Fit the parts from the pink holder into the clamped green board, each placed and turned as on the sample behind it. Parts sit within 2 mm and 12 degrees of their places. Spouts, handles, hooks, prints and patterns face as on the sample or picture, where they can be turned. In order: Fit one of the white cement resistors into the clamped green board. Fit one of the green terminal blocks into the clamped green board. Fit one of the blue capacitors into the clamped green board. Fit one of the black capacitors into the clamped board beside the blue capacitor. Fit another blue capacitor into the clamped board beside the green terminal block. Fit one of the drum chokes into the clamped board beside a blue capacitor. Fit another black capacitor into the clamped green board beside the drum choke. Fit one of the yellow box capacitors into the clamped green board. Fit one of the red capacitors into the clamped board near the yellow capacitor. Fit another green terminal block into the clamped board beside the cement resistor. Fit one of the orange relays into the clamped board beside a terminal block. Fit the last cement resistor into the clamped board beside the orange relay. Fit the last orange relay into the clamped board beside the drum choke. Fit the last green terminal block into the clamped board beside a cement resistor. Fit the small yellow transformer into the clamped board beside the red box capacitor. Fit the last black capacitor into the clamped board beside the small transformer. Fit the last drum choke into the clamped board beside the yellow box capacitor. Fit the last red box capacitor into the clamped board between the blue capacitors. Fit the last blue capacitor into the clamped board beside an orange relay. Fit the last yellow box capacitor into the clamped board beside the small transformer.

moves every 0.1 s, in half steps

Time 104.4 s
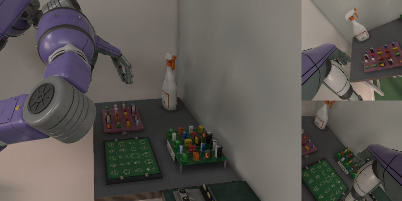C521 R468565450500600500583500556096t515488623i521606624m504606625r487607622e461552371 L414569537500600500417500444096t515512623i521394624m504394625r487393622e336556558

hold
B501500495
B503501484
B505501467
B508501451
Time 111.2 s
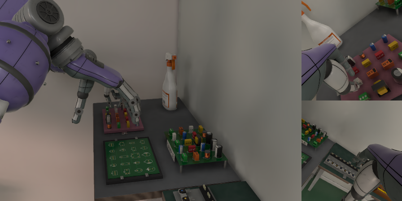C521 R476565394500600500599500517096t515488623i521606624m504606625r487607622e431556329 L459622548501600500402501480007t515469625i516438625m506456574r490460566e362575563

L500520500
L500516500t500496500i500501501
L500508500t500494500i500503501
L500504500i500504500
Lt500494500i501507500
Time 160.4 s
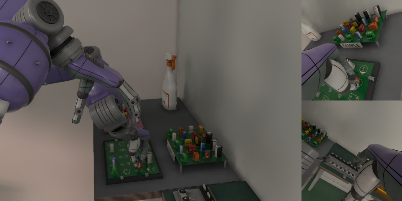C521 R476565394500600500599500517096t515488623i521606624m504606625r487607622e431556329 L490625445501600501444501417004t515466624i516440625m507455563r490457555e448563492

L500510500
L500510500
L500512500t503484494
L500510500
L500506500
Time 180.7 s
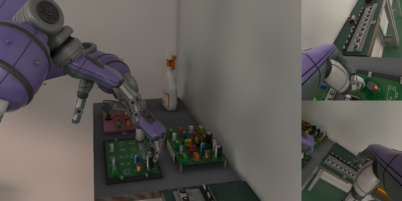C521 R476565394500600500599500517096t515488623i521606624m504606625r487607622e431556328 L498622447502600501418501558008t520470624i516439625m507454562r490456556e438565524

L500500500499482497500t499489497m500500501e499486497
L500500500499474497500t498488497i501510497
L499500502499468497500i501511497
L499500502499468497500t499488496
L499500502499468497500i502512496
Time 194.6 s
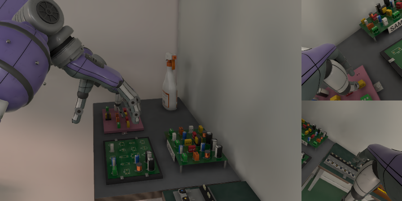C521 R476565394500600500599500517096t515488623i521606624m504606625r487607622e431556328 L475620519504600501402504480006t515469624i515438625m506456574r490460566e389569561

hold
hold
L500512500502500501500
L500524500e504498501
L500530500
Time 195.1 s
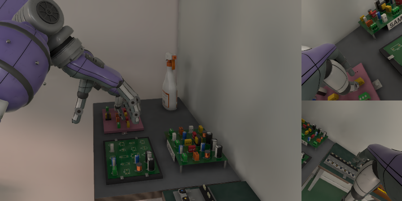C521 R476565394500600500599500517096t515488623i521606624m504606625r487607622e431556328 L475623519504600501402504480006t515469624i515438625m506456574r490460566e389569561

L501528498
L500524500499500502500
L500516500t500497500i500503500
L500510500t500495500i500505500
Li500505500
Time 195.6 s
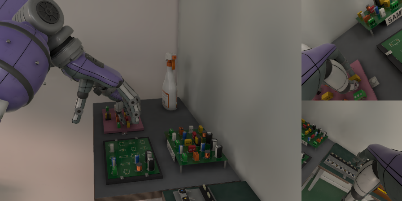C521 R476565394500600500599500517096t515488623i521606624m504606625r487607622e431556329 L475628519503600501402503480001t515465624i516441626m506456574r490460566e390570561

Lt501496500i501505500
Lt501500500i500502500
Lt501493498i501508497m500500499r500500499
Lt501487495i502513494m500500497r500500497
Lt501483493i503516493
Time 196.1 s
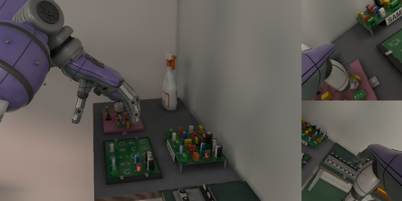C521 R476565394500600500599500517096t515488623i521606624m504606625r487607622e431556329 L475628519503600501402503480000t515464624i516444625m506456573r490460564e390570561

L500490500m500500497r500500497
L500476500t502484494m500500497r500500497
L500462500m500500497
L501454498m500500497r500500497
L504456491
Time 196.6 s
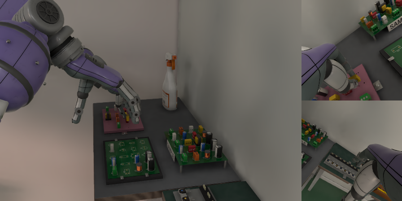C521 R476565394500600500599500517096t515488623i521606624m504606625r487607622e431556329 L475619519503600501402503480000t515463624i516444625m506456568r490460560e389569561

L509462480m500500497r500499497
L521472459
L532482439m500500497r500499498e564472474
L539492422e578468464
L542498415m500500497r500499498
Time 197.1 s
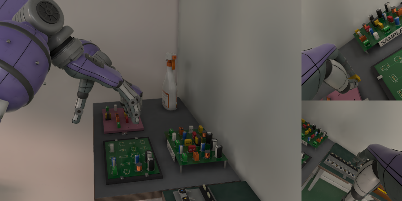C521 R476565394500600500599500517096t515488623i521606624m504606625r487607622e431556329 L482614505503600501402503480000t515463624i516444625m506456565r490458557e402563556

L543504413
L539510422
L528520442
L519528462
L509532484e520510485
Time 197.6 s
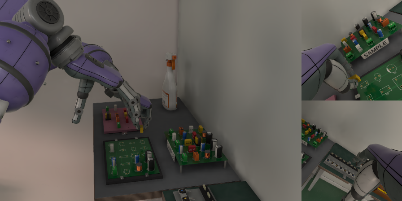C521 R476565394500600500599500517096t515488623i521606624m504606625r487607622e431556329 L490619489503600501402503480000t515463624i516444625m506456563r490458556e419562545

L503536495e509508494
L500532500
L498526499
hold
L500504500
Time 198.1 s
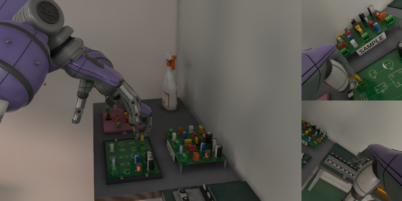C521 R476565394500600500599500517096t515488623i521606624m504606625r487607622e431556329 L490625489503600501402503480000t515463624i516444625m506456563r490458556e420564544

hold
hold
L502504501500492500500
L503508502500484500500
L502510501500486500500
L502510501
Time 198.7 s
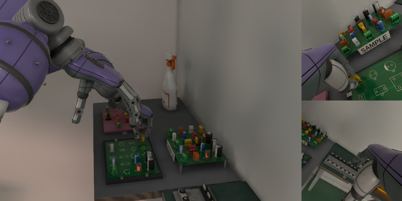C521 R476565394500600500599500517096t515488623i521606624m504606625r487607622e431556328 L490626489503600501404503472000t515463624i516444625m506456563r490458556e422565543

L500512500
L500512500
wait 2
L500502500t503488496i502511496m500499500r500499500
L500500500t501496499i501504499r500499500
Lt500501500i500499500m500501500r500501500
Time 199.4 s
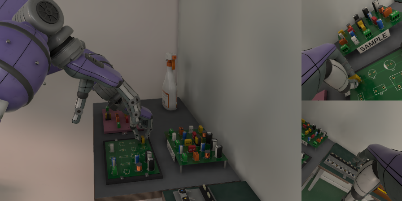C521 R476565394500600500599500517096t515488623i521606624m504606625r487607622e431556329 L490628489503600501404503472000t515464624i517443625m506455563r490457556e422566543

Lt500501500m500501500r500501500
Lt500502500i500498500
Lt500502500i499498500
Lt500504500i499496500
Lt500503500i499496500m500500502r500500502
Lr500501505
L500498500t500502500i499498500m500501506r500502507
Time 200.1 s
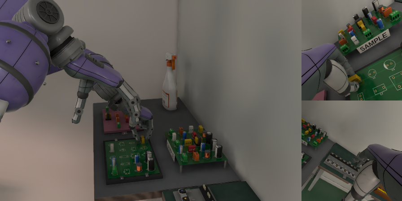C521 R476565394500600500599500517096t515488623i521606624m504606625r487607622e431556329 L490628489503600501404503472007t515469624i516438625m506456564r490458558e422566543

L500488500r500502506
L500476500t501500500m500500509r500501506
L499466502t501495500i501505499m500499505r500500503
L498460506t500499500i500501500m500499504r500500502
L492464519500502500500t500497499i500504499
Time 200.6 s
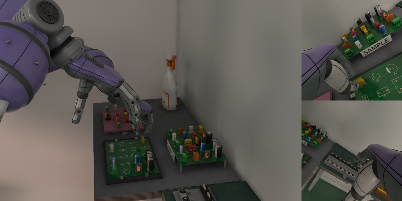C521 R476565394500600500599500517096t515488623i521606624m504606625r487607622e431556329 L490622489503600501404503472004t515467624i516439625m507457573r490460566e421563544

L485472536t500502501i500498501e465486527
Re497496501 L474482560500502500500e444492539
L468488578500504500500t500502501e427504549
L461496588500506500500e412516554
L462496590500506500500e408518548
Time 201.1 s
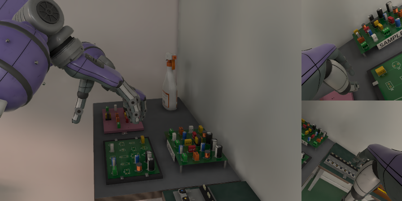C521 R476565394500600500599500517096t515488623i521606624m504606625r487607622e430555328 L483617505504600501403504476007t515469625i516437626m507456574r490460566e405563554

L460504594500504500500e406524542
L463504589500504500500e408522534
L467510577500504500500
L471512563500504500500
L482514541
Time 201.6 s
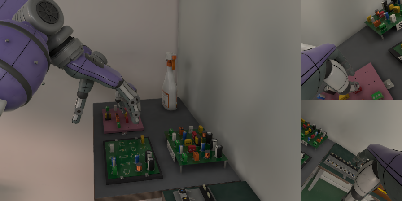C521 R476565394500600500599500517096t515488623i521606624m504606625r487607622e430555328 L474618527504600501402504480007t515469625i516437626m507456574r490460566e383569562

L492510522
L497504508
hold
L500500500
hold
L501502498
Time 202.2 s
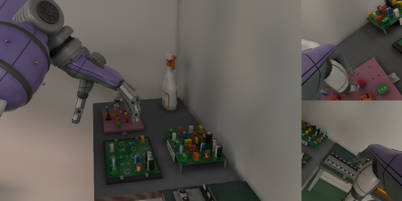C521 R476565394500600500599500517096t515488623i521606624m504606625r487607622e430555328 L473620530504600501402504480007t515469625i516437626m507456574r490460566e381570562

L500512500
L500524500502502501500
L500530500
L501530498
L500524500
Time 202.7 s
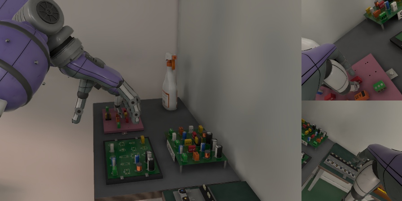C521 R476565394500600500599500517096t515488623i521606624m504606625r487607622e430555328 L473626530503600501402503481007t515469625i516437626m507456574r490460566e382572562

L500516500t500496500i500504500
L500508500t500494500i500506500
L500504500t500494500i500506500
Lt500495500i501507500
Lt500497499i501505499
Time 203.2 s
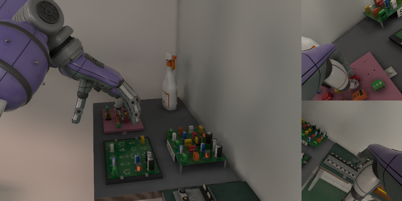C521 R476565394500600500599500517096t515488623i521606624m504606625r487607622e430555328 L473627530503600501402504481000t515464625i516442627m507456574r490460566e382572562

Lt501491497i502511496m500500498r500499498
Lt502484494i503516493m500500497r500500497
L500500500t502482493i503517493m500500497r500500497
L500488500t502481493i503518493m500500497r500500497
L500472500m500500497r500500497
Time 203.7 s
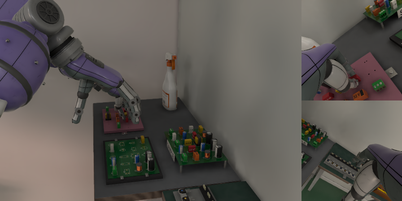C521 R476565394500600500599500517096t515488623i521606624m504606625r487607622e430555328 L473627530503600501402504481000t515463624i517444626m507456570r490460562e382572562

L501458498m500500497r500500497
L502452497i501518492m500500497r500500497
L503454485
L506464467t504483494m500500497r500499498
L513474439e542472488
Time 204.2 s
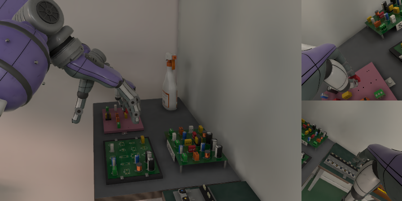C521 R476565394500600500599500517096t515488623i521606624m504606625r487607622e430555328 L474615525504600501402504481000t515463624i516444626m507456566r490459558e384569562

L517486415
L520492400m500499498r500499498
L519498394
L522500391e590470458
L521502393i503517493m500500499r500499499
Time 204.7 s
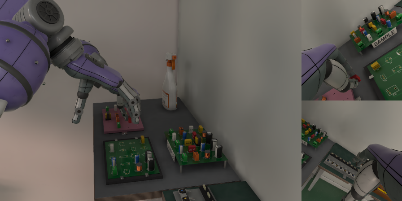C521 R476565394500600500599500517096t515488623i521606624m504606625r487607622e431555328 L479614498503600502402504481000t515463624i516444626m507455563r490458556e404562554

L521504393
L519508402
L516516421e565496448
Re503504499 L511524442e544500457
L506532470e525508481
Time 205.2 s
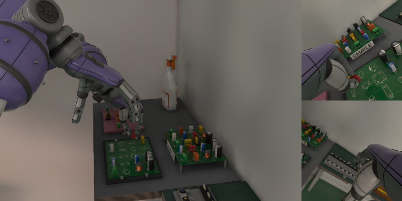C521 R476564394500600500599500517096t515488623i521606624m504606625r487607622e431555328 L483617478503600502402504481000t515463624i516444626m507455563r490457555e424559540

L502540489e513518492
L501536498
L499528502
hold
L500504500
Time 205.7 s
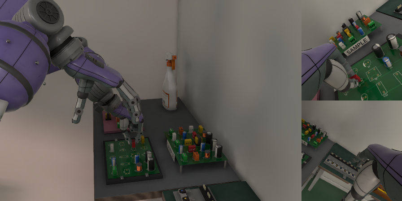C521 R476565394500600500599500517096t515488623i521606624m504606625r487607622e431555328 L483625476503600501402504481000t515463624i516444626m507455563r490457555e426563539

hold
hold
L502504501500490500500
L502508501500484500500
L500510500500488500500
L500510500
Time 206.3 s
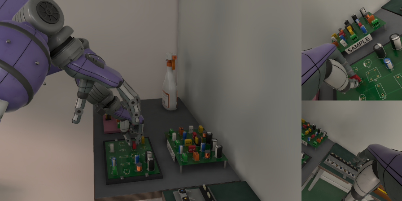C521 R476565394500600500599500517096t515488623i521606624m504606625r487607622e431555328 L483626477503600502404504473000t515463624i516444626m507455563r490457555e427564537

L500512500
L500512500
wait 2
L500502500t502486495i502513495
L500500500t501495499i501505499
Lt500501500i500499500
Lt500501500i500499500
Lt500502500i500498500
